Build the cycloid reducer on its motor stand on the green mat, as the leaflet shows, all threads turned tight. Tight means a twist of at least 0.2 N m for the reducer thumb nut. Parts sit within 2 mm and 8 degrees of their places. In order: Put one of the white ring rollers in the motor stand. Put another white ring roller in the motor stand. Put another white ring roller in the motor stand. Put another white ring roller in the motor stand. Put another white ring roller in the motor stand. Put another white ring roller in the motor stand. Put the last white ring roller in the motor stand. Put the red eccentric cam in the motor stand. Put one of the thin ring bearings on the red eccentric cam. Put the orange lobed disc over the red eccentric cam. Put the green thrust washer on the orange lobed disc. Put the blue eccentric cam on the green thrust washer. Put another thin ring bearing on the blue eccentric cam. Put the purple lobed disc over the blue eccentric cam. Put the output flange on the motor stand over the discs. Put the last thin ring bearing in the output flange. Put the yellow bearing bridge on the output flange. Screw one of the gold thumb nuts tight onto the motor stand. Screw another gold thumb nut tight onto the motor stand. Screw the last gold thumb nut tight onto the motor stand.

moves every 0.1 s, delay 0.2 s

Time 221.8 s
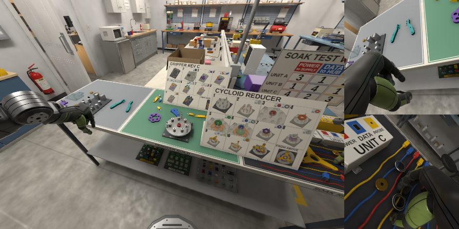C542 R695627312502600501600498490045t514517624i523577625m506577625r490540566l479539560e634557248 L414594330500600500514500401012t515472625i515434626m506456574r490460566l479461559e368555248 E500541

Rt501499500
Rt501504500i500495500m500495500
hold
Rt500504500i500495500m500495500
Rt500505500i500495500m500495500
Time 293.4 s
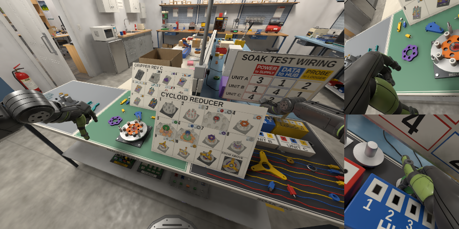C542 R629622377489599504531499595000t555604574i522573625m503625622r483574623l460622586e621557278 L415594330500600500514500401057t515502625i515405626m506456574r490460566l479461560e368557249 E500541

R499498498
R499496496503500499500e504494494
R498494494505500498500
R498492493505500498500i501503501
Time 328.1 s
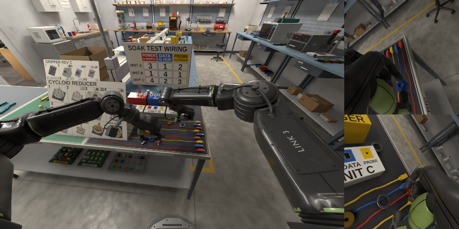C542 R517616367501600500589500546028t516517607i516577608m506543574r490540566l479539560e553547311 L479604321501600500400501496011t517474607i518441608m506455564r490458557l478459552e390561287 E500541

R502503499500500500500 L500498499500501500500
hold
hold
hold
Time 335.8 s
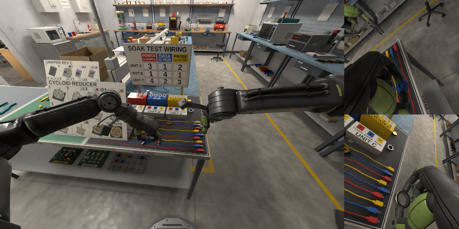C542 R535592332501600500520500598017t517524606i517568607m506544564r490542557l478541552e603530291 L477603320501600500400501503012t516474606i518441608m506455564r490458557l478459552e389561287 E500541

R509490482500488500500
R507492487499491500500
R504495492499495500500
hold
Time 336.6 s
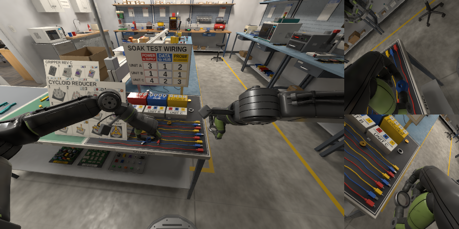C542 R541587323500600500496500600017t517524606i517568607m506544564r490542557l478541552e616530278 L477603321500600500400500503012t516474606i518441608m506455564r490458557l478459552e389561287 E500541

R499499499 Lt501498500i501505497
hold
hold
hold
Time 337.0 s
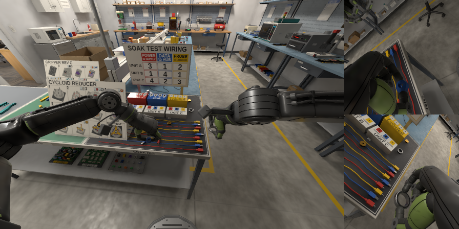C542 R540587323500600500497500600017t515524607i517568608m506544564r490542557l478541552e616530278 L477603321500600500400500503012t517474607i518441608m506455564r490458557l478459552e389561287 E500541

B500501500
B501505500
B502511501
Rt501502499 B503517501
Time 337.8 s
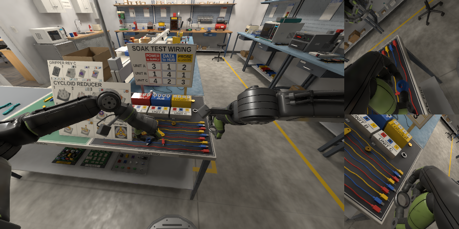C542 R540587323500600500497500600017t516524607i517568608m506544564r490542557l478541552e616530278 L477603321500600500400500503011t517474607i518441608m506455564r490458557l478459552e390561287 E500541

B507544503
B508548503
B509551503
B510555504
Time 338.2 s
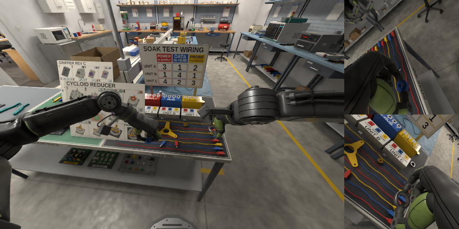C542 R540587323500600500497500600017t516524607i517568608m506544564r490542557l478541552e617530278 L477603321500600500400500503011t517474607i518441608m506455564r490458557l478459552e391561287 E500541

B510559504
B510561504
B511563504
B511566504
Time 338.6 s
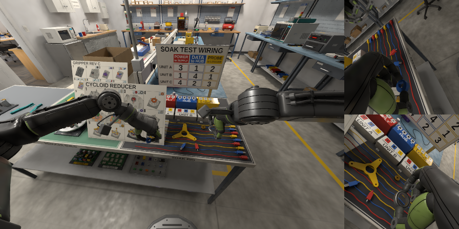C542 R540587323500600500497500600017t516524607i517568608m506544564r490542557l478541552e619530277 L477603321500600500400500503011t517474607i518441608m506455564r490458557l478459552e392561286 E500541

R499499499 B511567504
B512567504
Lt499498498 B512568504
B511567504
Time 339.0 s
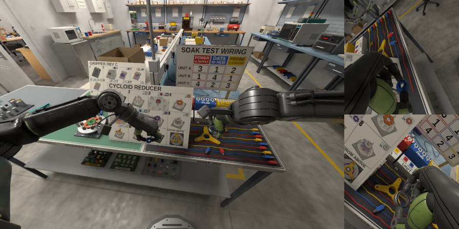C542 R540587323500600500497500600017t516524607i517568608m506544564r490542557l478541552e619530277 L477603321500600500400500503011t517474607i518441608m506455564r490458557l478459552e393561287 E500541

B511567504
B512566504
B511564504
B510562504
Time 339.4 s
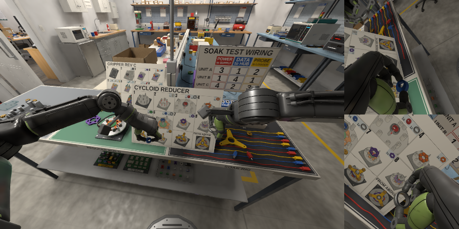C542 R540587323500600500497500600017t516524607i517568608m506544564r490542557l478541552e619530277 L477603320500600500400500503011t517474606i518440608m506455564r490458557l478459552e393561287 E500541

B510559504
B510555504
B509552503
B508548503
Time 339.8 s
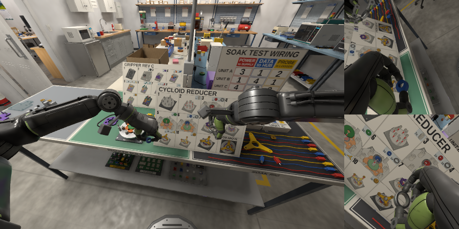C542 R540587323500600500497500600017t516524607i517568608m506544564r490542557l478541552e619530277 L477603320501600500400501503011t517474606i518440608m506455564r490458557l478459552e393561287 E500541

B508544503
B507540502
B506534502
B505529502
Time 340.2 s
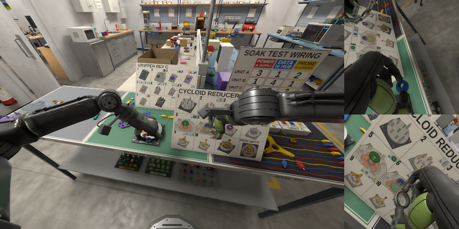C542 R540587323500600500497500600017t516524607i517568608m506544564r490542557l478541552e618530277 L477603320501600500400501503011t517474606i518440608m506455564r490458557l478459552e392561287 E500541

B504523501
B503518501
B502512501
B501506501
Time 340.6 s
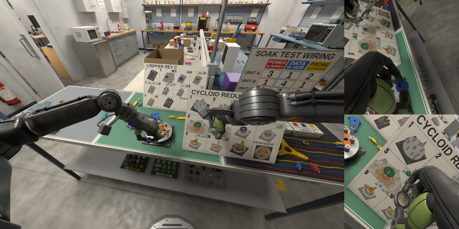C542 R541587323500600500497500600017t516524607i517568608m506544564r490542557l478541552e618530277 L478603320501600500400501503011t517474606i518440608m506455564r490458557l478459552e391561287 E500541

hold
hold
hold
hold
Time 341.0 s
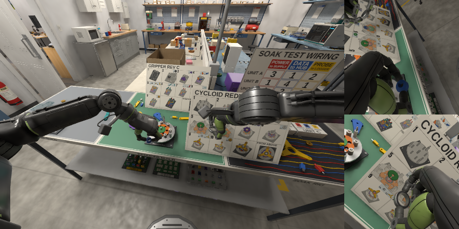C542 R541587323500600500497500600017t516524607i517568608m506544564r490542557l478541552e616530278 L478603320501600500400501503011t517474606i518440608m506455564r490458557l478459552e389561287 E500541

hold
L502501509
L505502520
L509504531
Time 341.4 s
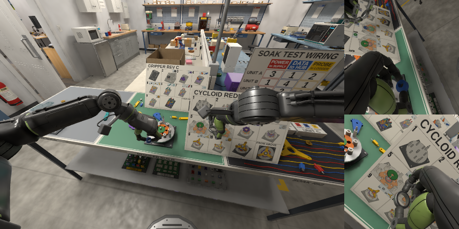C542 R540587323500600500497500600017t516524607i517568608m506544564r490542557l478541552e616530278 L477603321500600500400500503011t517474606i518440608m506455564r490458557l478459552e389561287 E500541

L511506538
L511507541
L511507541e530503521
L509510536501501500500e528503518
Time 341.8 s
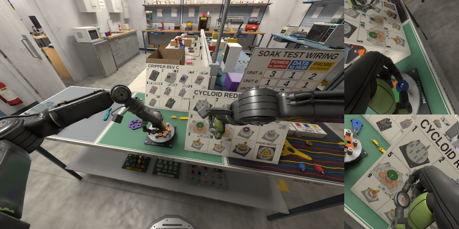C542 R540587323500600500497500600017t516524607i517568608m506544564r490542557l478541552e615530278 L481605336501600500400501503011t517474606i518440608m506455564r490458557l478459552e396563294 E500541

L507514528e523506513
L504516516e515507508
L501513505
L499508500
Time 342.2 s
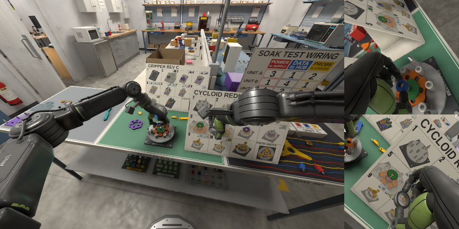C542 R540587322500600500497500600017t516524607i517568608m506544564r490542557l478541552e615530278 L485611351500600500400500504011t517474606i518440608m506455564r490458557l478459552e408565301 E500541

hold
hold
L500499499
hold
hold
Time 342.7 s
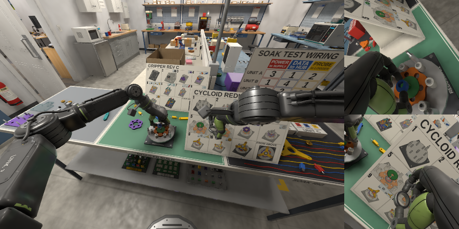C542 R540587323500600500497500600017t516524607i517568608m506544564r490542557l478541552e616530278 L485614352500600500400500504011t517474606i518440608m506455564r490458557l478459552e409567302 E500541

L499499498
L498499498
L498499499
hold
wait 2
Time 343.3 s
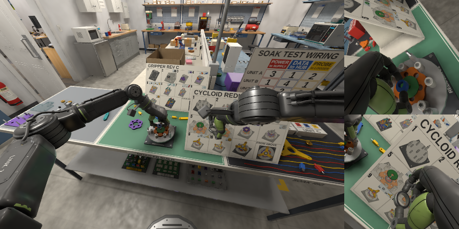C542 R540587323500600500497500600017t516524607i517568608m506544564r490542557l478541552e616530278 L484614351500600500400500504011t517474606i518440608m506455564r490458557l478459552e409567302 E500541

L501501498500501500500
L502503498500502500500
L501504499
L501502499
L501501499
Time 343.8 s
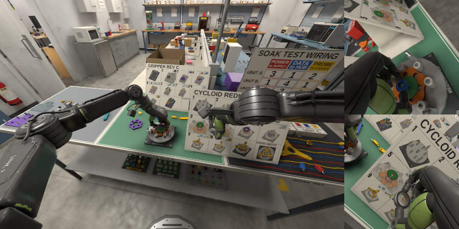C542 R540587323500600500497500600017t516524607i517568608m506544564r490542557l478541552e616530278 L485615351500600500400500505011t517474606i518440608m506455564r490458557l478459552e410568302 E500541

L501501500
L501501500
L501501500
hold
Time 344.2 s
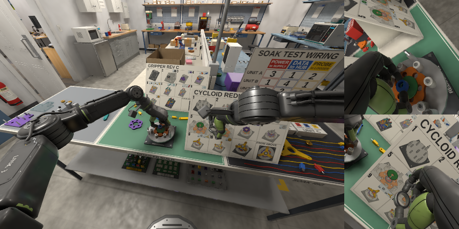C542 R540587323500600500497500600017t516524607i517568608m506544564r490542557l478541552e615530278 L485616352500600500400500506011t517474606i518440608m506455564r490458557l478459552e410568302 E500541

L500501499
L499501499
L499501498
L499501498
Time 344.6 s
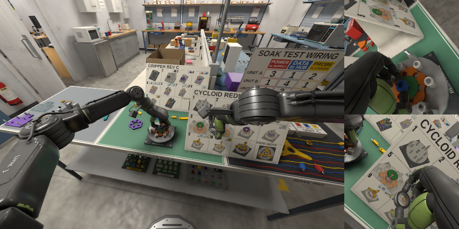C542 R540587323500600500497500600017t516524607i517568608m506544564r490542557l478541552e616530278 L486617352500600500400500506011t517474606i518441607m506455564r490458557l478459552e411568302 E500541

L499500498
L499501498
L499501499
hold
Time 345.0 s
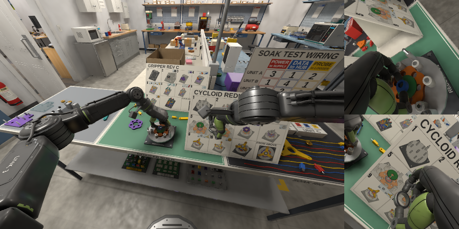C542 R540587323500600500497500600017t516524607i517568608m506544564r490542557l478541552e615530278 L485618351500600500400500506011t516474606i518441608m506455564r490458557l478459552e410569302 E500541

L500499499
hold
hold
L499502499
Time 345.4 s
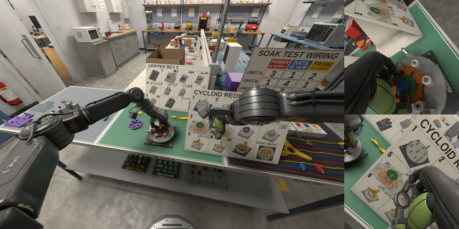C542 R540587322500600500497500600017t516524607i517568608m506544564r490542557l478541552e615530278 L485618351500600500400500506011t516474606i518441608m506455564r490458557l478459552e410569302 E500541

L499504499
L500503499
hold
hold
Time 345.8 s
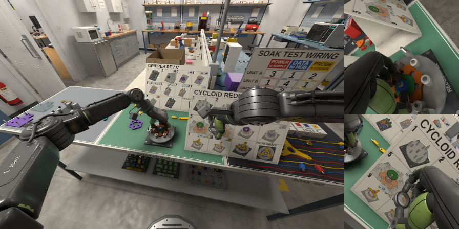C542 R540587323500600500497500600017t516524607i517568608m506544564r490542557l478541552e615530278 L485620352500600500400500506011t516474606i518440608m506455564r490458557l478459552e410570302 E500541

Li501504499
Lt500499500i500501500
Lt500501500i500499500
Lt499504501i499497500
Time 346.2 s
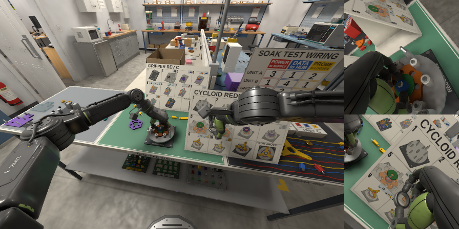C542 R540587323500600500497500600017t516524607i517568608m506544564r490542557l478541552e616530278 L485620352500600500400500506011t516474606i518440608m506455564r490458557l478459552e410570302 E500541

Lt500503500
hold
R498499499 L499497499
R488501500500499500500 L498486499500499500500
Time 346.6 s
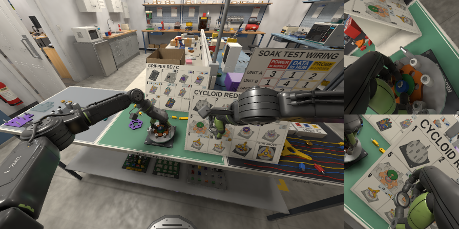C542 R540587323500600500497500600017t516524607i517568608m506544564r490542557l478541552e615530278 L485620352500600500400500506016t516477607i518438608m506455564r490458557l478459552e410570302 E500541

R475503501500498500500 L495475500500497500500t500498500i499495500m500501503r500500502l500501502
R463506503500497500500t501502498i500496498 L486475504500492500500t501496500m500501506r500502503l500500503
R455509507500496500500e461492533 L477481507500486500500m500500506r500502504l500500504
R453513512500496500500 L473488509500482500500i500499500m500500506r500501503l500500503
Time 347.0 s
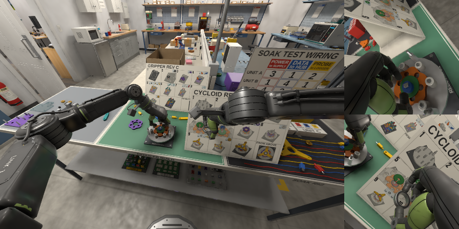C542 R533588323500600500495500600017t516524607i517568608m506544564r490542557l478541552e611529282 L484613352500600500400500502016t516476607i517435608m506456566r490458558l478459553e409568302 E500541

R455515517501497500500 L473494509500482500500m500500504e480494487
R459517521501497500500 L474497508500482500500m500500503r500500502l501502504e482495488
R462518523500497501500 L474497509500482500500m500500502r500500502e483494488
R463519524500498501500 L474497508500482500500r500500502
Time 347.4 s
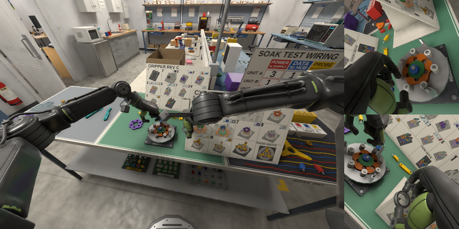C542 R514595330501600500489500599017t518524606i517568608m506544564r490542557l478541552e593528296 L473610356500600500403500476014t517473607i517433608m506456573r490459562l478459556e402564297 E500541

R463518525501498500500 L474497508500482500500r500500502
R463515527501497500500 L475497508500482500500r500500502
R464512527501496501500 L475497509500482500500
R471508524501495501500e473510507 L475497509500483500500
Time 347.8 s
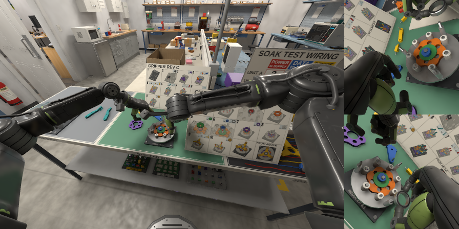C542 R496603341501600499485501599017t518524606i517568608m506544564r490542557l478541552e576534306 L461609360500600500413500450014t517473607i517433608m506456574r490460565l479461560e394562292 E500541

R481507519501496501500 L475497508500483500500
R492511511501497501500 L475496508501482500500
R500514503 L477496508501482501500
R502509499 L478497508500484501500e495493495
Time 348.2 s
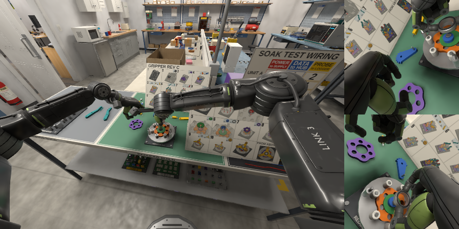C542 R485607351500600500479501598017t518524606i517568608m506544564r490542557l478541552e564539309 L450608364501600500430500429014t517473607i517433608m506456574r490459566l479461560e390561287 E500541

R502503499 L479497507500485500500
L483497505500488500500
L489498503500492500500
Rt499502500 L495499501500496500500
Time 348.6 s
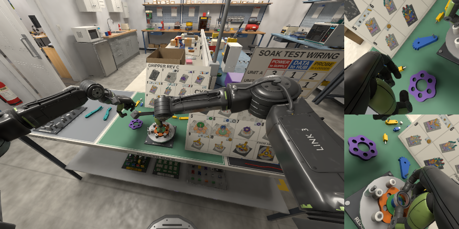C542 R485611351500600500478500598017t518524606i517568608m506544564r490542557l478541552e563542310 L440607368501600500449500414014t517473607i517433608m506456574r490459566l479461560e387558284 E500541

hold
hold
hold
hold
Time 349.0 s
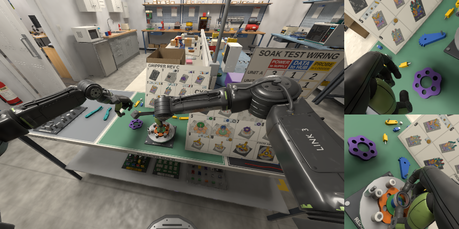C542 R485611351500600500478500598017t517524607i517568608m506544564r490542557l478541552e563542310 L437607369501600500454500411014t517473607i517433608m506456574r490459566l479461560e386558283 E500541

hold
L502498499
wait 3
R502506499 Le501495501
R503513500500501500500
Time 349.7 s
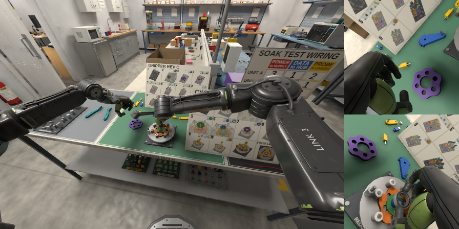C542 R485611351500600500478500598017t517524607i517568608m506544564r490542557l478541552e563542310 L438606369501600500454500411014t517473607i517433608m506456574r490459566l479461560e386558283 E500541

R502510500
hold
hold
hold
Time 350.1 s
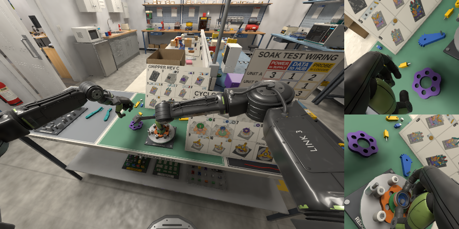C542 R485616351500600500479500598017t517524607i517568608m506544564r490542557l478541552e563545310 L438608369501600500454500411014t517473607i517433608m506456574r490459566l479461560e386558283 E500541

hold
hold
R502499500
hold
hold
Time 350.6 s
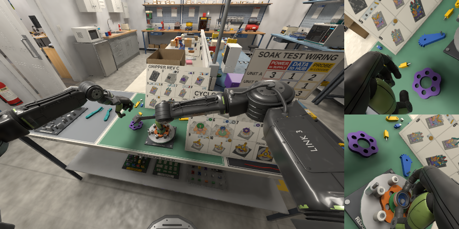C542 R485616351500600500479500598017t517524607i517568608m506544564r490542557l478541552e563545311 L438608369501600500454500411014t517473607i517433608m506456574r490459566l479461560e386558283 E500541

hold
R502500499
R502502500
R502503500
R502502500t499502498i501495498
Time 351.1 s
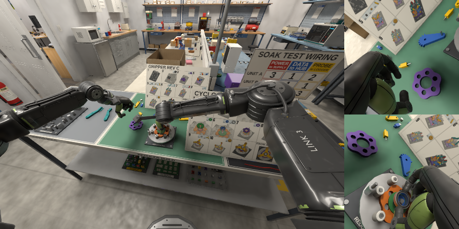C542 R486617352500600500479500598017t517524607i517568608m506544564r490542557l478541552e563545311 L438608369501600500454500411014t517473607i517433608m506456574r490459566l479461560e386558283 E500541

R502501499
R502501499
R501501500
R501501500
